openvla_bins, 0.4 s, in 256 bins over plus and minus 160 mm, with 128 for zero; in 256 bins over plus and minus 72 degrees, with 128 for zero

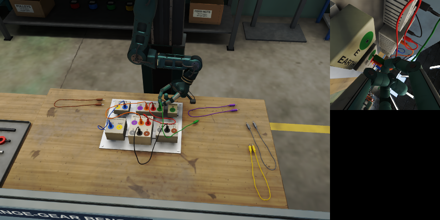R -15 -31 1245, -76 64 -9, -30 -47 -83, 14, tips 0 30 107, 6 4 149, -8 4 148. Base. Camera 1866, 0 -63 -77

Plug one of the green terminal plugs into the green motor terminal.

128 129 129 128 128 128 1 128 128 128 135 132 131 121 132 130 128 128 128
